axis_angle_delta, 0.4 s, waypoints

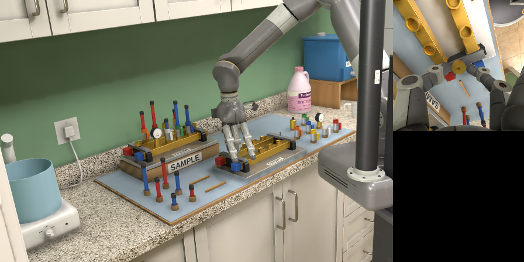R 405 348 979, 0 0 -100, -100 5 0, 32, tips 0 -29 176, 30 124 157, 0 26 178, -30 125 157. Camera -887 789 1502, 92 -23 -31, -27 -96 -9

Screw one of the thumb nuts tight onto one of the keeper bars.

position: 0.0 0.0 0.0; rotation: 0.00 0.00 1.00 9.3; gripper: 3.3; thumb: 0.0 0.0 0.0; index: 0.0 0.0 0.0; middle: 0.0 0.0 0.0; ring: 0.0 0.0 0.0
